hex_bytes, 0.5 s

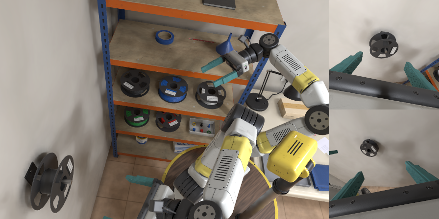R 260 699 749, -85 41 -34, -24 27 93, 110. L -45 697 239, -77 53 36, 39 -5 92, 110. Camera 945, 8 78 62, 99 -11 0

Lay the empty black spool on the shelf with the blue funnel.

800800800800800800000889759B775A26ECB60A3F
